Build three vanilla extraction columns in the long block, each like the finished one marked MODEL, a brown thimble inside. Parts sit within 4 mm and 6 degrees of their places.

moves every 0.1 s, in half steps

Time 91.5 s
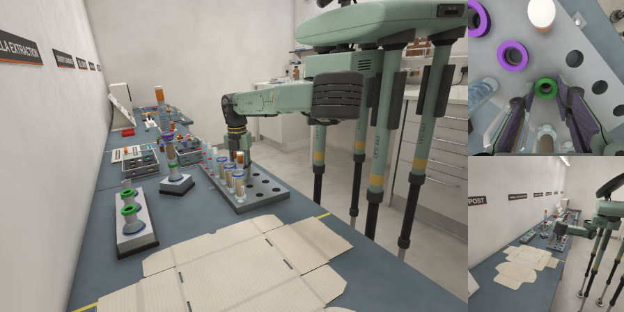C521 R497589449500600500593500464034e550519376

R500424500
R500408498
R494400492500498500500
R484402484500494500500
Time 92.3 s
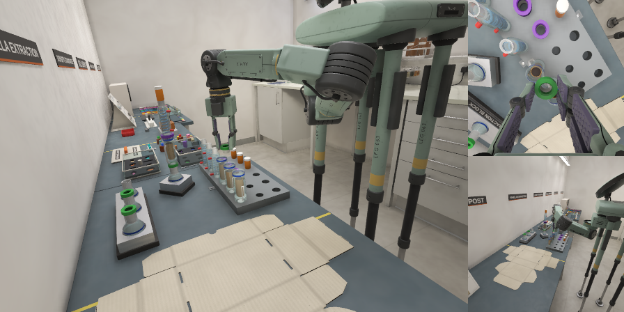C521 R485558436501600501597500476034e554508379

R408474428498474500500
R404480434498474502500
R398480440498474502500
R394478450498474502500
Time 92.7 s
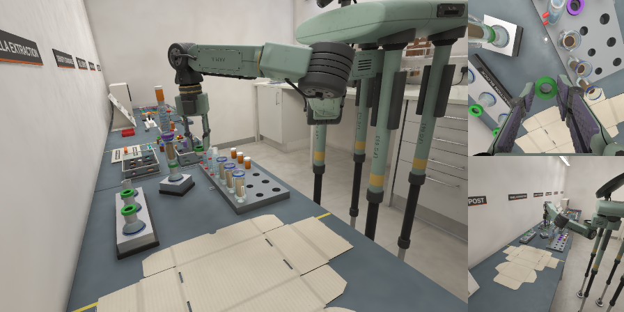C521 R465553423501600501600499494034e546507382

R390476460498472502500
R390478470498472502500
R386490480498472502500
R384508492498474502500
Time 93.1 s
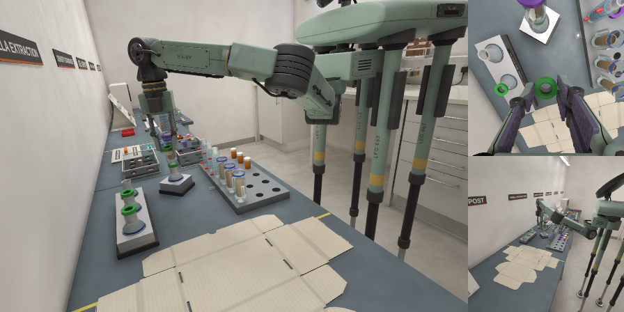C521 R442549418501600501599499513034e529506390

R384528502498474502500
R386540510498474502500
R390548516498476502500
R396548520498478502500
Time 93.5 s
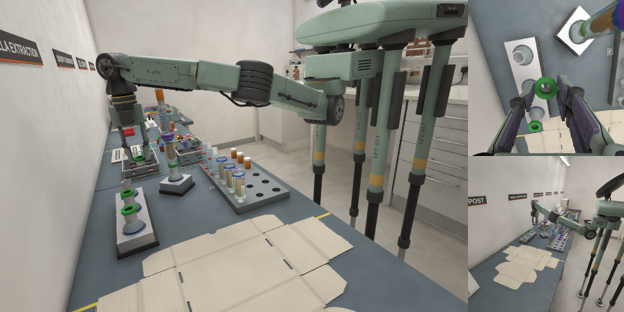C521 R420557420501600501595498530034e509512403

R402550524498480504500
R418550524496482504500
R446550516498488502500
R474546508
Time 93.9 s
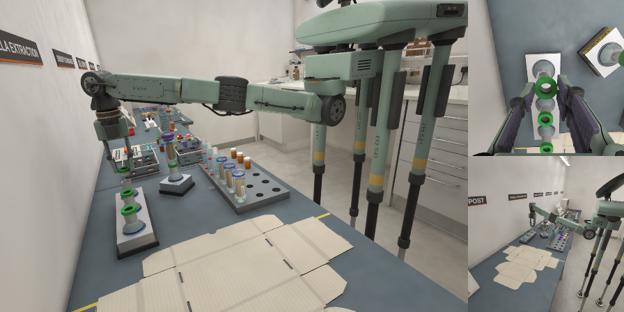C521 R406567424501600501591499540034e495519420

R490532502498498502500
hold
hold
R500500500
hold
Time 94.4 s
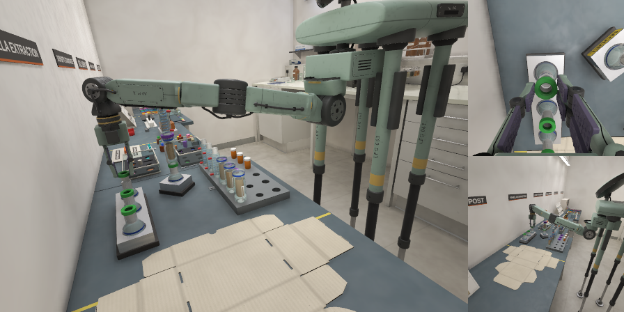C521 R405570424500600500591500541034e495521420

R500504500
R498508500
R498512500
R500512502
